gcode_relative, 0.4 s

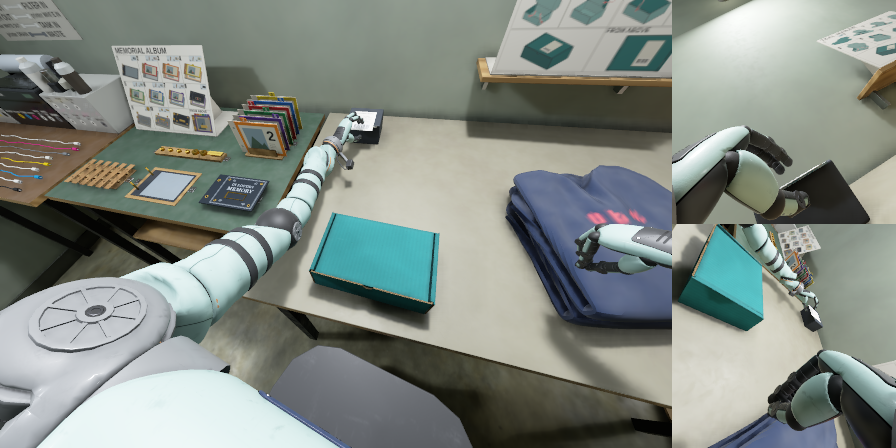R 453 -236 955, 14 -10 -99, 58 82 0, 0, tips 12 33 104, 18 40 105, 3 41 105. L 801 276 879, 83 -29 -48, -53 -10 -84, 32, tips 13 -17 105, 17 -61 106, 3 -62 105. Base. Head 25 45. Camera 161 33 1306, 50 30 -81, 41 -91 -8

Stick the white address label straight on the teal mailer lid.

T1 G91 G1 X0.1 Y-0.4 Z-0.1
T2 G91 G1 X2.4 Y-1.5 Z-0.9 A-0.1 B-0.2 C-0.5 S31.9
T2 M100 (thumb) 0.0 -1.6 0.0
T2 M100 (index) 0.0 1.0 0.0
T2 M100 (middle) 0.0 1.0 0.0
